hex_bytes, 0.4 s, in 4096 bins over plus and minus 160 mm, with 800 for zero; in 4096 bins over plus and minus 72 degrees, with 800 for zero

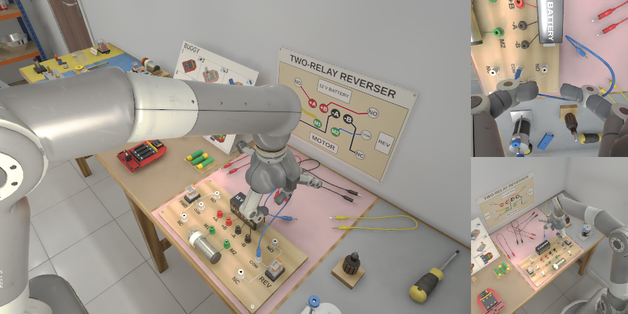R 66 561 457, 5 100 5, 78 -7 62, 27, tips 0 -26 158, 30 125 157, 0 24 160, -30 125 157. Base. Camera 1553, -2 66 75, 100 3 0

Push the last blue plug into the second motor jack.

87E91E8167C879AC39D1F800800800800800800800800800800800800800800800
